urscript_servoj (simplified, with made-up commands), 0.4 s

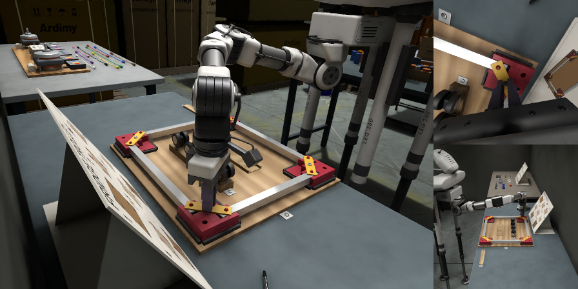R joints 5 105 -101 77 -72 83 110, 744 331 47, 0 0 -100, 64 76 0, 9. Torso joints 547. Base. Camera 917 778 420, -34 -83 -45, -93 36 5
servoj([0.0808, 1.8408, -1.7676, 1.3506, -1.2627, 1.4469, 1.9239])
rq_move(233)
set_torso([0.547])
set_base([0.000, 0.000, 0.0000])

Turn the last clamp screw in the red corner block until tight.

servoj([0.0707, 1.8796, -1.8246, 1.3455, -1.2051, 1.4088, 2.5938])
rq_move(198)
set_base([0.000, 0.000, -0.0002])
